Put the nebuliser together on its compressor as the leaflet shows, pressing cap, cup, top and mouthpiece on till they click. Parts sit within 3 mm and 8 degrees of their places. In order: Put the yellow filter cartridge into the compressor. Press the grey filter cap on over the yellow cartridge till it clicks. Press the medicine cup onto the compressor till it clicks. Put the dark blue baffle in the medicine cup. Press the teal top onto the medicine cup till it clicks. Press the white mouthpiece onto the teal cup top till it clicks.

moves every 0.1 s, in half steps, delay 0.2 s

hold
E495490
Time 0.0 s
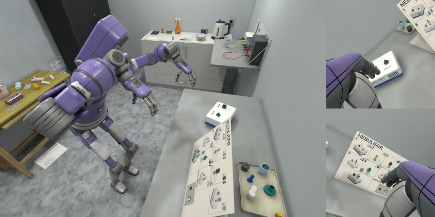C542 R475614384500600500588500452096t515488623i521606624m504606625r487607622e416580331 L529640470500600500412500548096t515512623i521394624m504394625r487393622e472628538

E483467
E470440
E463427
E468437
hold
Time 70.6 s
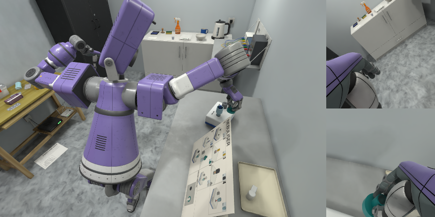C542 R591654423500600500568500426012t515533624i525561625m505560625r490542556e557564382 L382628513500600500472500404096t515512623i521394624m504394625r487393622e326607439

R469500555500478500500
R463502562502476500500i496483493r500501500
R469506553502478500500
R478510536500484500500
R490508518
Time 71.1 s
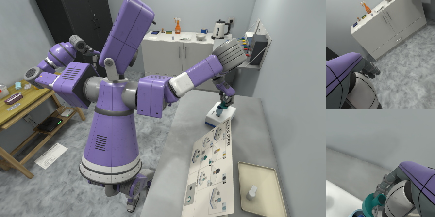C542 R583654436500600500580500440013t515533624i523561625m505560625r490543556e556563390 L382628513500600500472500404096t515512623i521394624m504394625r487393622e326607439

hold
hold
hold
R496512501501498496500
R493524503502498492500
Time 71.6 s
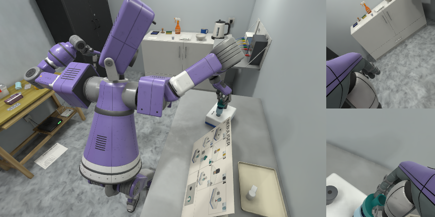C542 R582655439500600500582500443013t515533624i523561625m505560625r490543556e556563393 L382628513500600500472500404096t515512623i521394624m504394625r487393622e326607439

R496526501
R500516500
R500514500
R500516500
R500518500
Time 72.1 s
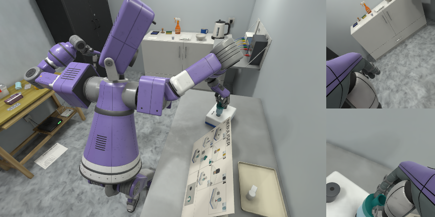C542 R581660439504600501582497443013t515533624i523561625m505560625r490543556e556565396 L382628512500600500472500404096t515512623i521394624m504394625r487393622e326607439

R500518498
R500520500
R500522500
R500530500
R500538500i498485494
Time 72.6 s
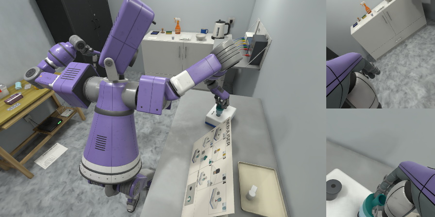C542 R582663439505600501582497444012t515533624i523561625m505561625r490543556e557567397 L382628512500600500472500404096t515512623i521394624m504394625r487393622e326607439

R500540498
R500538498
R502526498
R502514498t502521492i498488496m500489495
R500506498t501507498i499496499m500496499
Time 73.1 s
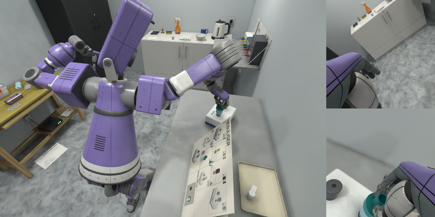C542 R581664439505600501583497444012t515534623i523562625m505562625r490543556e557567397 L381628512500600500472500404096t515512623i521394624m504394625r487393622e326608440

R500500498t500499500i500501500m500501500
R500498500t500499500i500501500m500502500
R500496500t500499500i500502500m500502500
R500496500t500499500i500502500m500502500
R500494500t500494500i500506500m500506500r500499502
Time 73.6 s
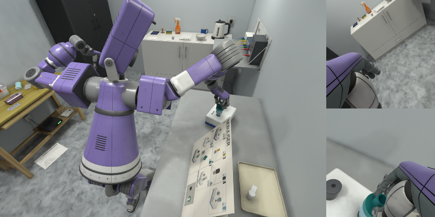C542 R582663439504600501582497444017t515532624i523564625m505564625r490543556e557566397 L382628513500600500472500404096t515512623i521394624m504394625r487393622e326607439

Rt500492500i500506500m501506500r500499505
Ri500504500r500497506
Rt500496501r500498506
Rr500499505
R500496500t500497501i500503500m500503501r500500504
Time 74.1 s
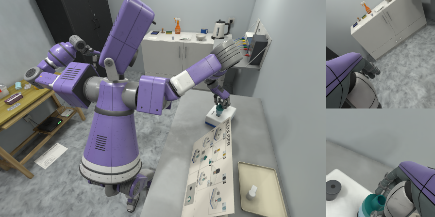C542 R582662439504600501582497443031t515524624i523570625m506570625r490540562e557566397 L382628513500600500472500404096t515512623i521394624m504394625r487393622e326607439

R500478500t500492500i500508500m500509500
R505458495500502500500t500487500i500513500m500514500
R522454470500512500500t500483500i500517500m500517500
R542466443500522500500
R557484422500530500500
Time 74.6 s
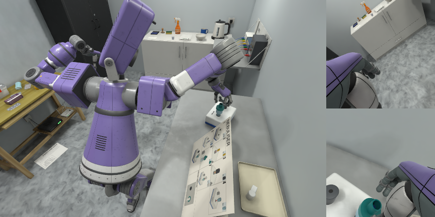C542 R583655437504600501581497441057t515511625i524583626m506584625r490540566e556563392 L382628513500600500472500404096t515512623i521394624m504394625r487393622e326607439

R562500415502532500500
R565512411500534500500
R567516411500536500500
R566520405500538500500
R561524402500538502500
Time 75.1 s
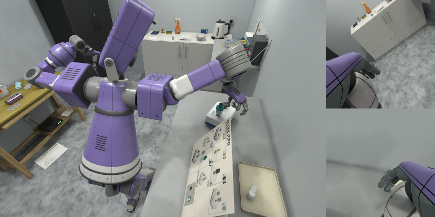C542 R599655415503600501560499420072t515503625i524590625m506590625r490540566e558566377 L382628513500600500472500404096t515512623i521394624m504394625r487393622e326608440

R548524402500538502500
R539526400500540500500
R528526404500540500500
R517528404500540500500
R507528404500540500500
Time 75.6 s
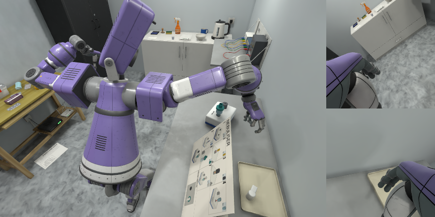C542 R611662389502600501529500404072t515503625i524590625m506590625r490540566e560571369 L382628513500600500472500404096t515512623i521394624m504394625r487393622e326608440

R497528405500540500500
R486530409500540500500
R478530408498542502500
R471530411500540502500
R467530412500540502500
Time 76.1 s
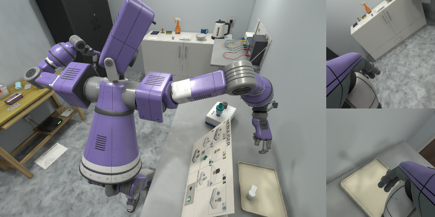C542 R610669365502600501492501400072t515503625i524590625m506590625r490540566e560573364 L382628513500600500472500404096t515512623i521394624m504394625r487393622e326607440

R465532409500540500500
R465532409500540502500
R467530412500538502500
R467530412498540502500
R468532418498538502500
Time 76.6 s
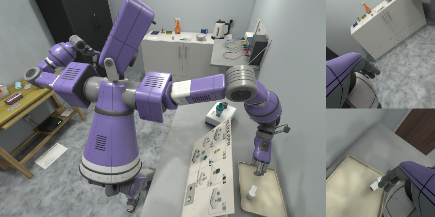C542 R601678341501600501458501409072t515503625i524590625m506590625r490540566e560576360 L382628513500600500472500404096t515512623i521394624m504394625r487393622e326607440

R470530425500534502500
R477528440500526500500
R486522460500516500500
R491514482498508500500
hold
